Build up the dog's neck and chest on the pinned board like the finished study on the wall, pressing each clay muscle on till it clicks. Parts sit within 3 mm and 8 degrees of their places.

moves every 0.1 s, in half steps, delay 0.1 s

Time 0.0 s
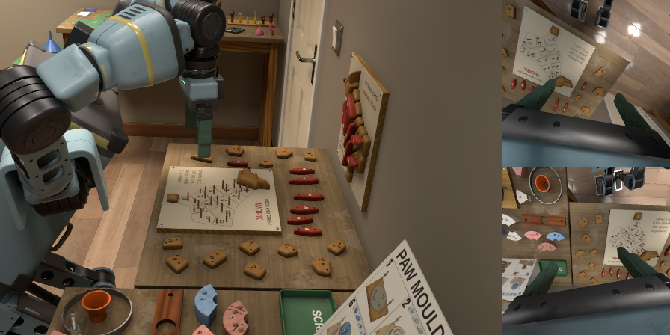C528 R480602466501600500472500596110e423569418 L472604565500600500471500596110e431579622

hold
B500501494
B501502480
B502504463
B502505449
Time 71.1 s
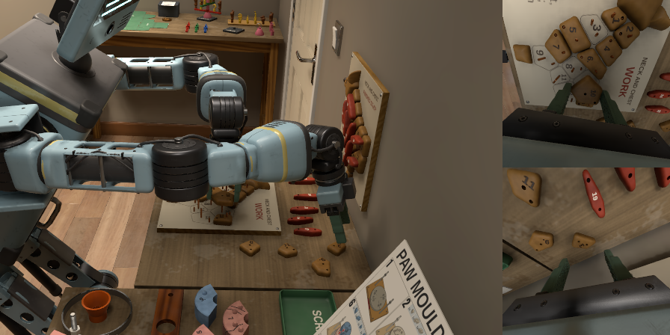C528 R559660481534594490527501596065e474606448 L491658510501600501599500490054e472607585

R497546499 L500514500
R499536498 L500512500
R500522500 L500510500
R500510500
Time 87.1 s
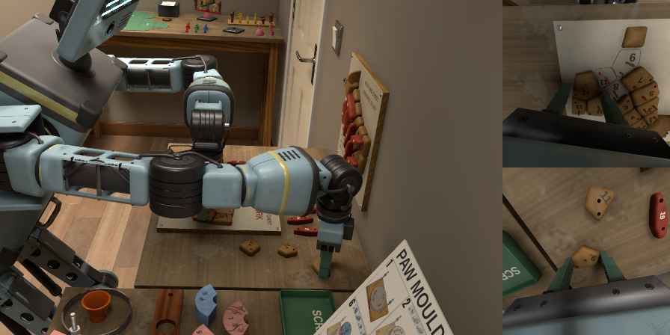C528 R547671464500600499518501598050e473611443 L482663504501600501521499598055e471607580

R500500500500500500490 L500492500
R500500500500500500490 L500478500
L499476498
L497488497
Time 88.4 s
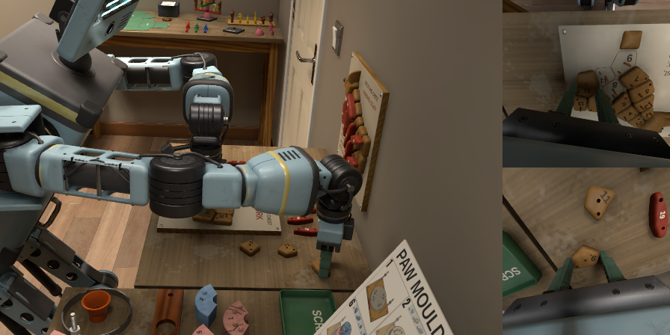C528 R547671464500600499518501598050e473611443 L481660503500600501521499598035e471605579

L501514502
L500520500
L500522500
L500522500e501506502
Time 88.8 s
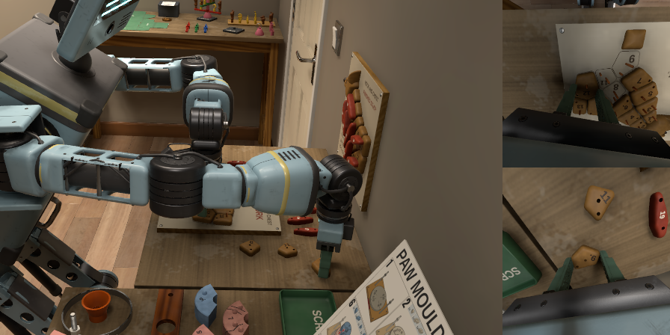C528 R547671464500600499518501598050e473611443 L481663503500600501521499598035e471607579

L500522500e500502500
R500500500 L500530500e501514497
L500538500e502520499
L500542500
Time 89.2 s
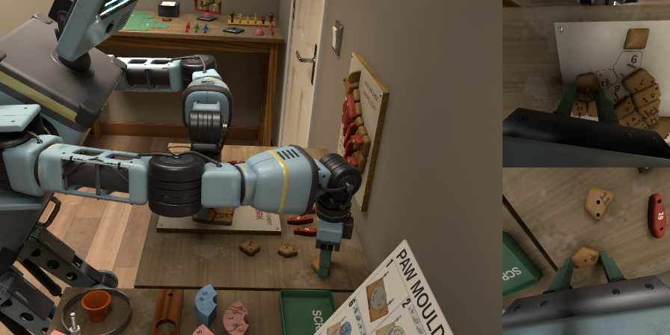C528 R546670464500600499518501598050e473611443 L481664503501600501521499598036e471607579

L500544500
L500534500
L500510500
L500492500
L500476500
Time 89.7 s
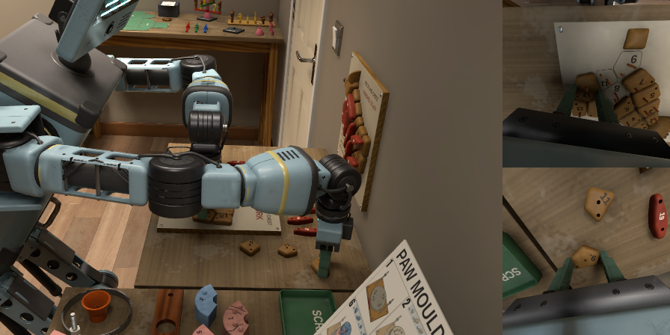C528 R546671464500600499518501598050e473611443 L481664503501600502521498598036e471607579

L500470500
hold
hold
hold
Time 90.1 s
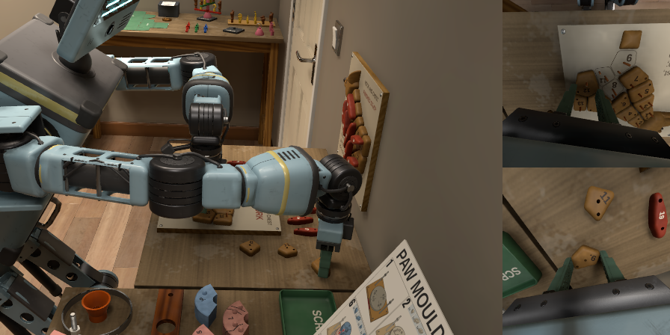C528 R547670464500600499518501598050e473611443 L481660503501600501521499598035e471605579

R500482500 L505500517500498500497
R498464501500498500500 L509498539500496500500
R492444507500492500500e496464495 L517498573500492500500e504492569
R479436517498486501500 L526498602500488500500e503490598
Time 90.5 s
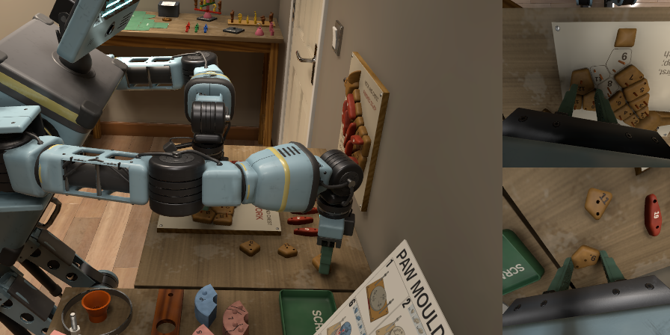C528 R547667464500600499518500598050e472609442 L483659507501600501520499598032e472605584

R455450533498480501500 L529498614500486500500
R431474549500478500500 L528498612500486500500
R416490560500476500500 L529498614501484502500
R407496568501474502500 L532496621501484502500e476502605
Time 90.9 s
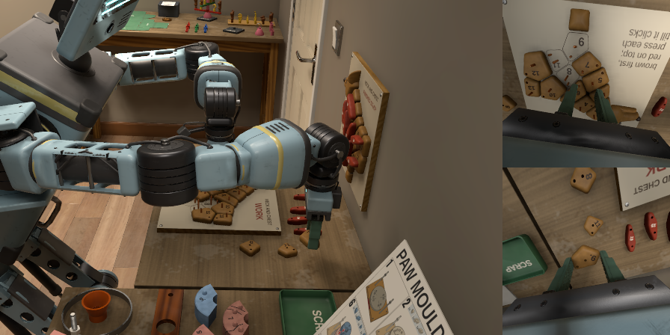C528 R537656471501600498504502600050e469601435 L488659531501600500510500600032e471605606

R403502574501472502500e485488474 L532498627500484500500e469498605
R402502577501472502500e490488485 L533498629500484500500e463500599
R401502575501472502500e495486498 L530498617502486499500e458502582
R401504575501470502500 L525498600502488499500e465502564
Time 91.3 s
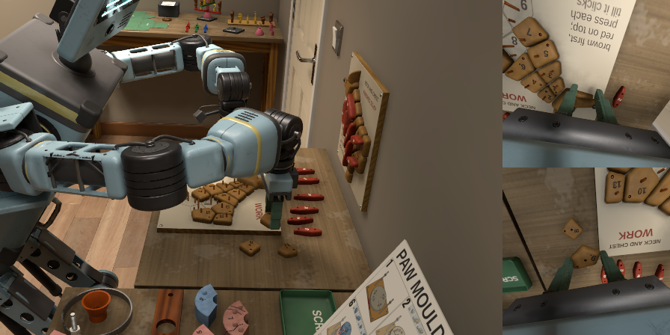C528 R517656487501600499483502599050e465599429 L495658558500600500497500600032e464605629

R401502575501470502500 L518498572500490500500
R401502575501472502500 L512498547
R401504575501472502500 L507500523
R403504574500472500500
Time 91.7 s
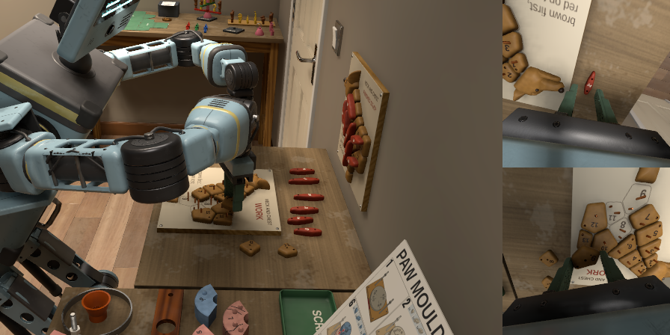C528 R495657503501600499462502593050e466596432 L499658575500600499490501600032e458606641

R412504566500474500500e515488543 L500500500503498501500
R424502557501478502500e514486544
R444500542501484502500 L500500500500500500500
R464502528501490502500
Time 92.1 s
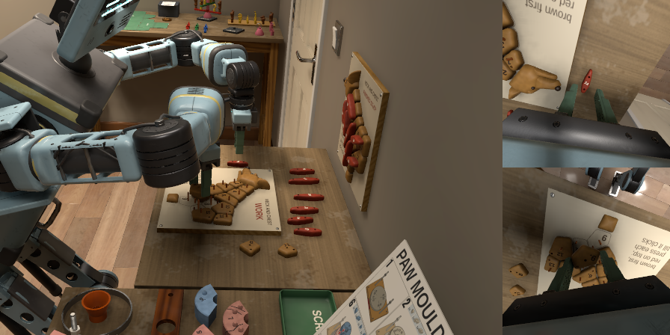C528 R475657517501600499445502583050e469594441 L500658576500600501490499599032e458606641

R482504514
R495506504
R500508500
R502506499
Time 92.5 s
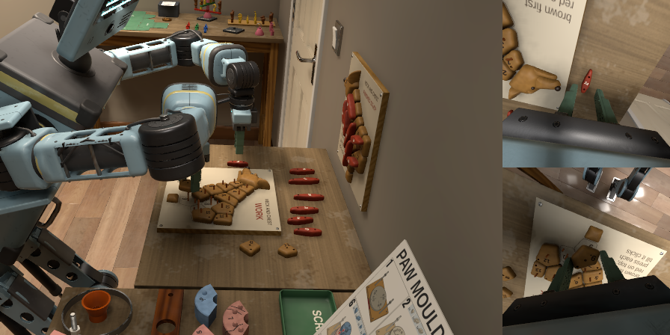C528 R470658521500600499441501581050e470594445 L500658576500600500490500599032e457606641

hold
hold
R500500500
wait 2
R500504500 L500512500
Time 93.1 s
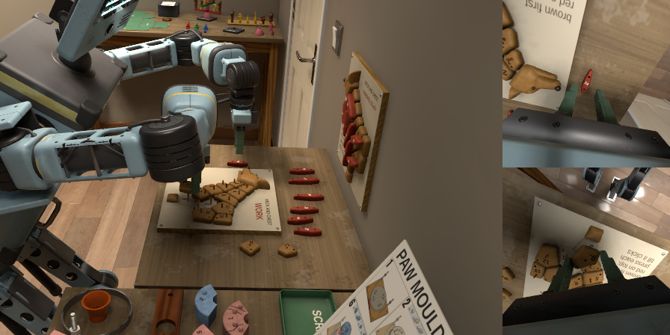C528 R471659521500600499441501581050e471594445 L500658576500600500490500599032e457606641

R500506500 L499526498
R500510500 L500540500
R500510500 L500546500
R500510500 L500540500
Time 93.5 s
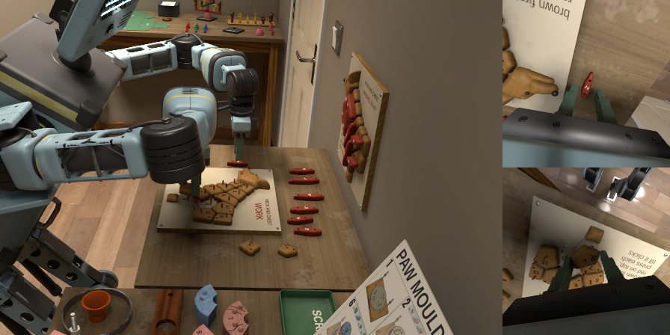C528 R471661521500600499441501581050e471595445 L500664576500600500490500599032e458608641

R500510500 L499526498
L500512500
R500502500
hold
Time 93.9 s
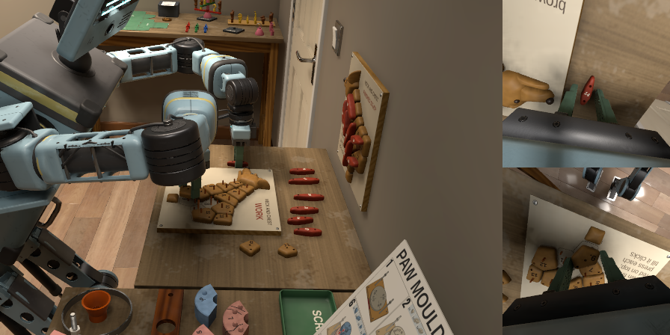C528 R471662521500600499441501581050e471596445 L500669576500600500490500599032e458611641

hold
R500510500 L499500498500500500467
R500518500
R500522500 L500500500
R500522500
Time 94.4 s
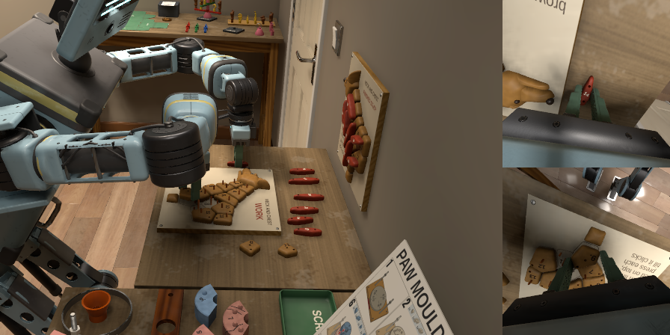C528 R471664521500600499441501581050e471597445 L500669576500600500490500599018e458611641

R500520500
R500520500
R500526500
R500534500
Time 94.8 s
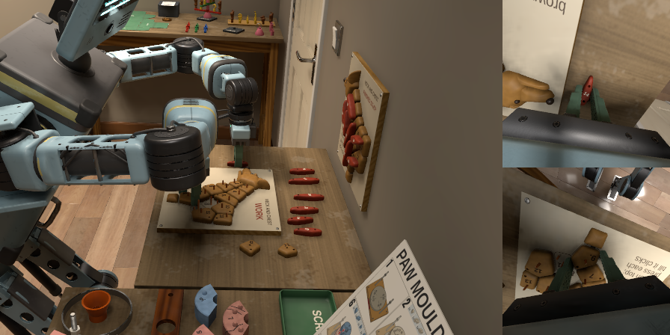C528 R471667521501600499441501581050e472599445 L500669576500600500490500599017e458611641

R500536500
hold
R499512498e499496498
R499494498
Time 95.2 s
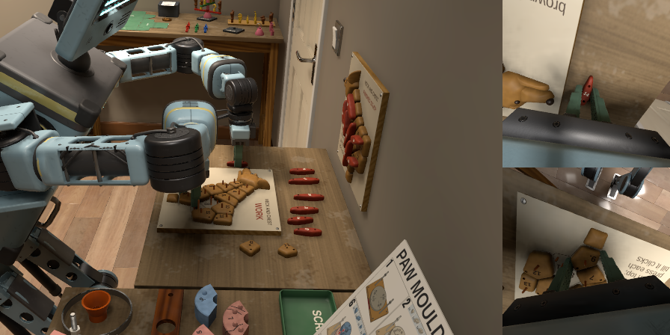C528 R471668521501600499443501582050e472600446 L499669576500600500490500599017e458611641

R499492498
R499494498
R500498500
hold
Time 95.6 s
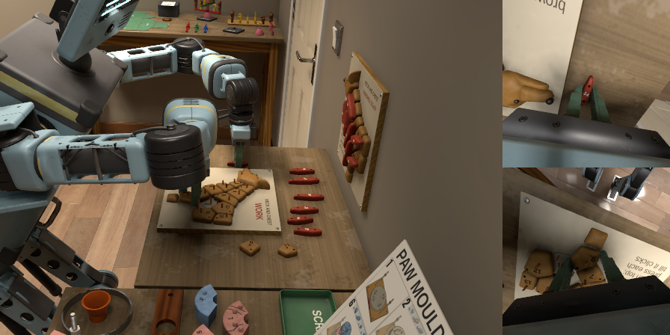C528 R471667521500600499441501581050e472599446 L500669576500600500490500599017e458611641

R500498500500500500510
R500500500502500499507
hold
hold
R500496500
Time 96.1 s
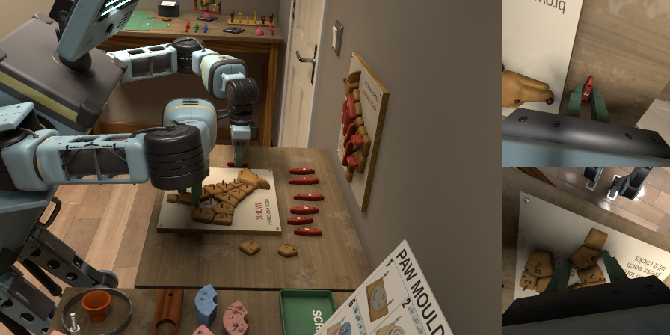C528 R471667521501600500441500581057e472599445 L500669576500600500490500599017e458611641

R500474500
R500456500
R501468497
R502490495
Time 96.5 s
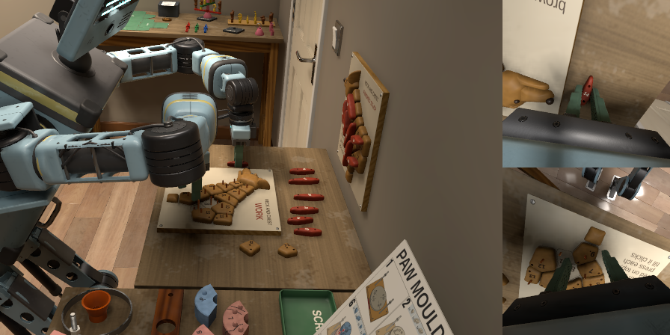C528 R471662521501600500441500581057e471596445 L500669576500600500490500599017e458611641

R502498495
R501500497
hold
hold
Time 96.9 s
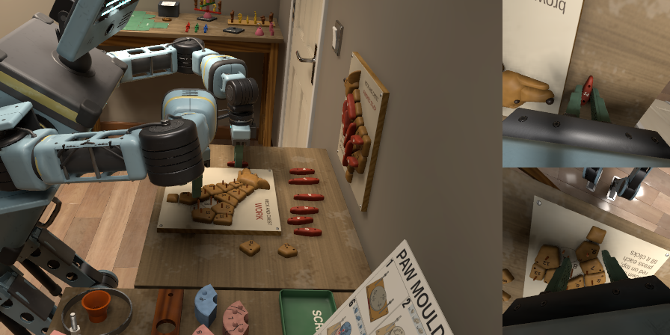C528 R471661520501600500441500581057e471596444 L500669576500600500490500599017e458611641

R501500502500500500479
hold
R500500500
hold
R500506500
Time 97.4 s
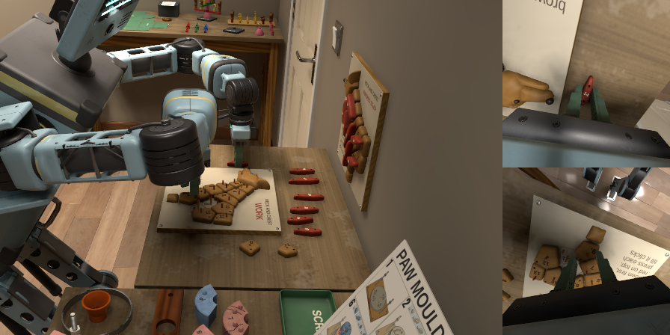C528 R471661521501600500441500581036e471596444 L500669576500600500490500599017e458611641

R500516500
R500524500
R500526500
R500526500
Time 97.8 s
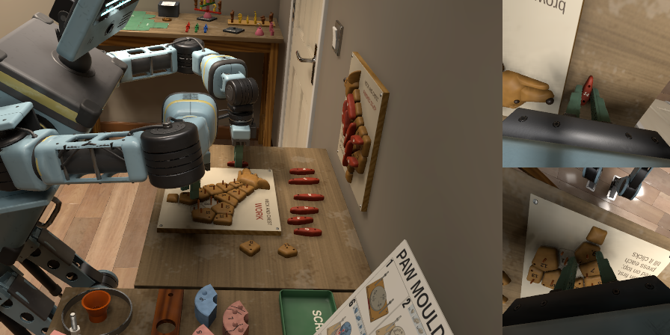C528 R471664521501600500441500581036e471597444 L500669576500600500490500599017e458611641

R499528498
R499534498498500501500
R499536498
R499526498
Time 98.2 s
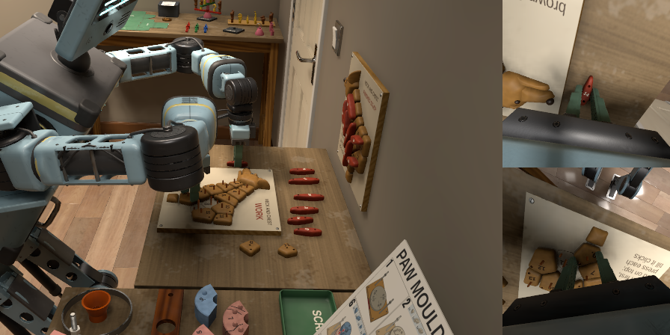C528 R471665521501600501441500581036e471599444 L499669576500600500490500599017e458611641

R499508498e500492504
R499490498
R499474498
R500472500
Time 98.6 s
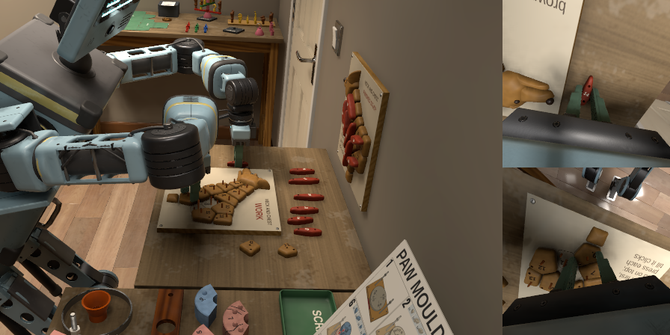C528 R471664521500600500441500581036e471597444 L500669576500600500490500599017e458612641

R500486500
hold
hold
hold
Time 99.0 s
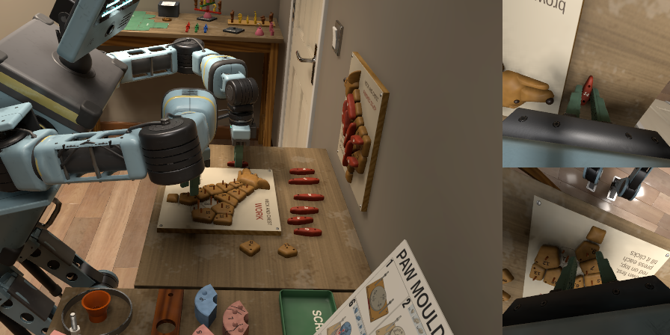C528 R471661521501600500441501581036e471595444 L500669576500600500490500599017e458612641

R513500490500498500517
R531500476500494500500
R557500455500490500500
R580498437500486500500
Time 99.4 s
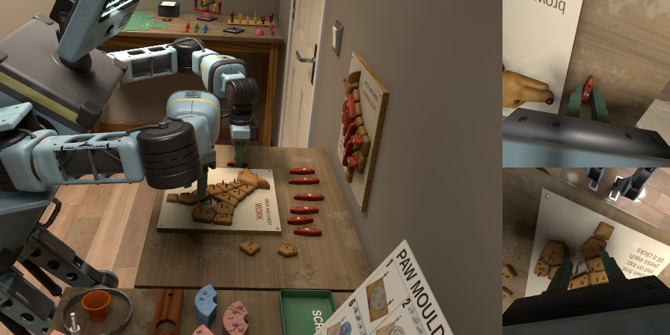C528 R476661517501600500438501579053e470596442 L500669576500600500490500599017e458612641

R595498425500484500500e481512447
R600498423500482500500e482510456
R602498422500482500500e486514467
R602498422499482498500e491512478
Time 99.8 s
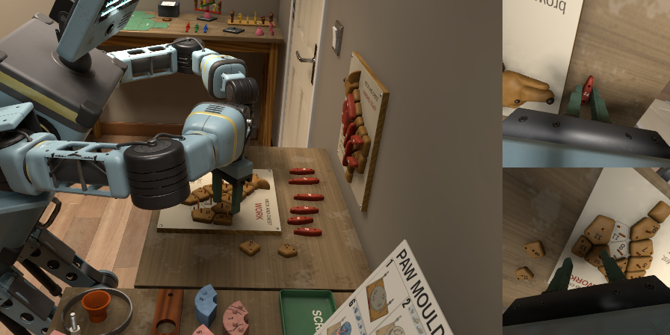C528 R497660501500600500429500571053e466599431 L500669576500600500490500599017e458611641

R602498422499482498500e495508487
R598498423499482498500
R589498432499482498500
R574498444499486498500
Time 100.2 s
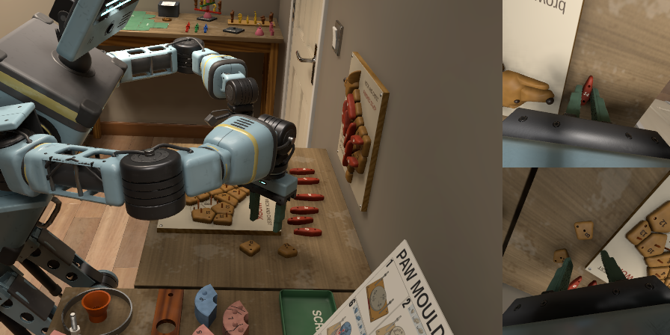C528 R518660483500600499420500560053e465602427 L500669576500600500490500599017e458611641

R553498461499490498500
R532500478
R514500492
hold
